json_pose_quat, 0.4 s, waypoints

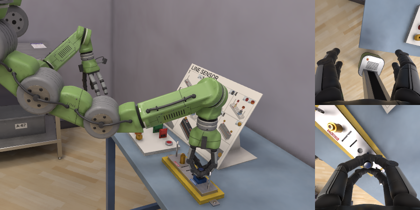R 642 -315 64, 0 0 -100, 85 -52 0, 0, tips 19 -3 145, 18 6 146, -18 5 145, -18 -5 145. L 406 337 107, 19 -10 -98, 28 -95 15, 126, tips 18 74 147, 18 -74 147, -18 -74 147, -18 74 147. Base. Camera 231 -1022 598, 31 87 -38, 95 -31 6
{"right": {"position": [0.642, -0.315, 0.064], "rotation": [0.002, 0.873, 0.487, 0.001], "gripper": 0.000, "thumb": [0.019, -0.003, 0.145], "index": [0.018, 0.006, 0.146], "middle": [-0.018, 0.005, 0.145], "ring": [-0.018, -0.005, 0.145]}, "left": {"position": [0.406, 0.337, 0.107], "rotation": [0.064, 0.983, 0.149, 0.087], "gripper": 0.126, "thumb": [0.018, 0.074, 0.147], "index": [0.018, -0.074, 0.147], "middle": [-0.018, -0.074, 0.147], "ring": [-0.018, 0.074, 0.147]}, "base": [0.000, 0.000, 0.000]}

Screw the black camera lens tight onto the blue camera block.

{"right": {"position": [0.641, -0.315, 0.062], "rotation": [0.002, 0.898, 0.441, 0.000], "thumb": [0.019, 0.019, 0.131], "index": [0.018, -0.026, 0.124], "middle": [-0.018, -0.025, 0.125], "ring": [-0.018, 0.027, 0.123]}}
